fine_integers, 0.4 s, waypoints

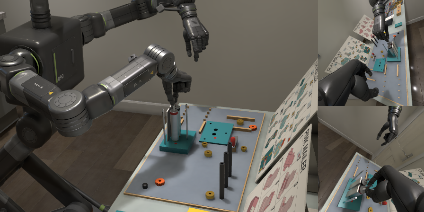R 486 -10 183, 0 6 -100, 18 98 6, 0, tips 16 35 124, 17 55 126, 7 45 63, -10 42 56, -22 42 51. L 482 242 245, 0 0 -100, -64 77 0, 24, tips 15 -19 124, 15 -74 126, 6 -43 74, -10 -40 66, -21 -39 60. Base. Camera 895 -1253 821, -31 84 -45, 94 32 -6
48610,-970,18344,-2771,-31232,-941,27,1619,3488,12385,1722,5524,12580,669,4506,6301,-979,4234,5610,-2160,4159,5088,48184,24201,24479,10657,-29546,28,2449,1539,-1926,12446,1519,-7437,12571,638,-4312,7404,-984,-4011,6614,-2108,-3881,5984,0,0,0

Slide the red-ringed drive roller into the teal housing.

48591,-934,18295,-2768,-31236,-944,913,1601,2878,12480,1597,6353,12572,669,4356,6651,-979,4183,5960,-2160,4109,5338,48189,24201,24484,10656,-29545,27,2463,1547,-1885,12449,1515,-7421,12568,623,-4320,7346,-990,-4018,6585,-2081,-3874,5987,12,-10,1
